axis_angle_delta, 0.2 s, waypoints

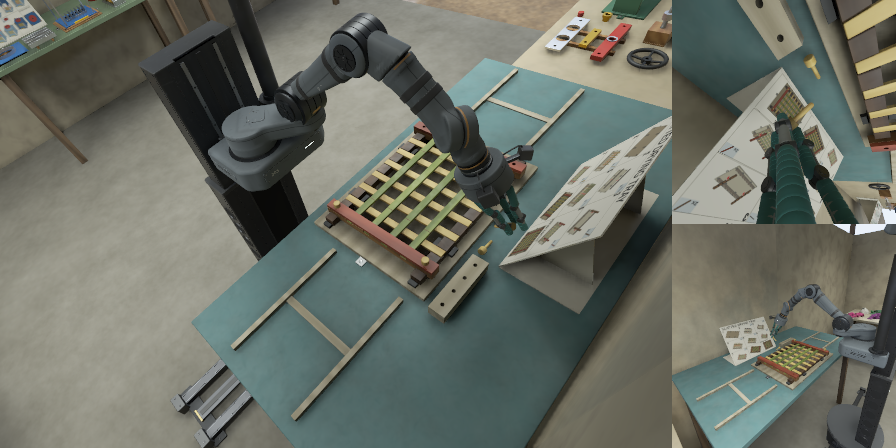R 717 214 113, 44 21 -87, -88 -10 -47, 21. Base. Camera 895 -350 869, -53 33 -78, 70 69 -18

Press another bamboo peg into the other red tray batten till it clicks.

position: -0.9 1.9 0.1; rotation: 0.10 -0.44 0.89 9.5; gripper: 1.3
